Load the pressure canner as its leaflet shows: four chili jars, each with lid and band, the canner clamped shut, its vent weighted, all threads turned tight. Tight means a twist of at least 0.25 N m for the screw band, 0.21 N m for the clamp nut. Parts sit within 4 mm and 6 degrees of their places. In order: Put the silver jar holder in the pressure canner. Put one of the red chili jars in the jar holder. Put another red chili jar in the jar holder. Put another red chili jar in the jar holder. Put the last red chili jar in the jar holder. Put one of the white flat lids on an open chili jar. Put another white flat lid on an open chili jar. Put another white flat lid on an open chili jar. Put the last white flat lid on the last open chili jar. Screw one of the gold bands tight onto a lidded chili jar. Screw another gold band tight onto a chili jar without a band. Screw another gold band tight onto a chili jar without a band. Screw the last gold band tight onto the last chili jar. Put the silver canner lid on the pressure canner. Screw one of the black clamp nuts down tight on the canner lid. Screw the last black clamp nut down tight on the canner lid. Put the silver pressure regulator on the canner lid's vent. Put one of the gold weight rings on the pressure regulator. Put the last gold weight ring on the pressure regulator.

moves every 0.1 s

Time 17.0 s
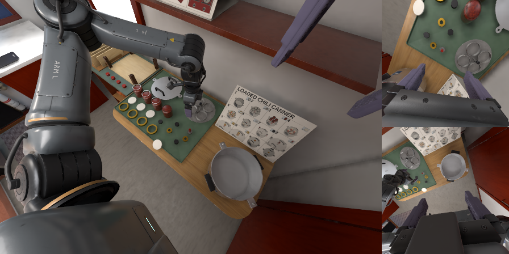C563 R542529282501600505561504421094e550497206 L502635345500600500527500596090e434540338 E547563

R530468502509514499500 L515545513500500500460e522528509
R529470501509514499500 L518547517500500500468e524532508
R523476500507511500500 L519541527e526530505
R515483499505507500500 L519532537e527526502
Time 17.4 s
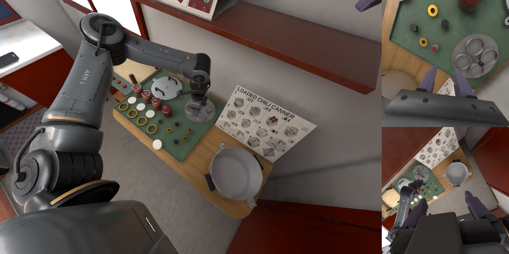C563 R554517283503598517545514412094e552496202 L510654354499600499527501596043e445553342 E547563

R508492499 L516526546501501499500e523527501
L511523549e526523498
L508521548
L509517544
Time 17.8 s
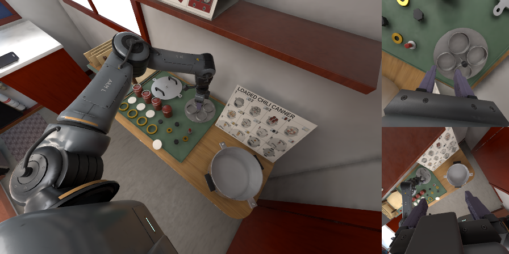C563 R556514282504598519542516411094e552496202 L515665374500600499528501596043e457563341 E547563

L506513534e525523492
L504510524
R499500500500501500500 L501506514
L502502508
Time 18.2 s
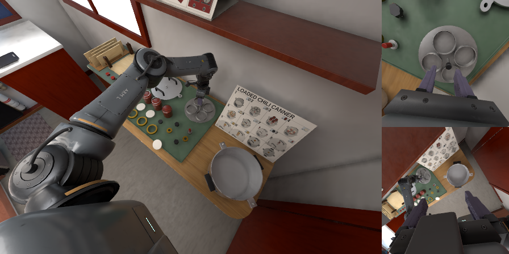C563 R556514282504598519542516411094e552496202 L517670385500600499528501596043e467571338 E547563

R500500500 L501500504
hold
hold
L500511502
